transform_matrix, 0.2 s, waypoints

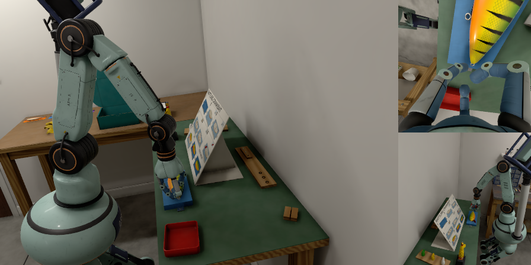R 265 -107 48, 0 0 -100, 96 -30 0, 9, tips 0 0 147, 16 10 108, -16 9 108. Base. Camera 238 -937 625, 15 91 -40, 97 -21 -10
matrix: 0.295 0.955 0.001 0.265 0.955 -0.295 0.003 -0.107 0.003 0.000 -1.000 0.048; gripper: 0.009; thumb: 0.000 0.000 0.147; index: 0.016 0.010 0.108; middle: -0.016 0.009 0.108
base: 0.000 0.000 0.000

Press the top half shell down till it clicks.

matrix: 0.116 0.993 0.000 0.268 0.993 -0.116 0.003 -0.107 0.003 0.000 -1.000 0.054
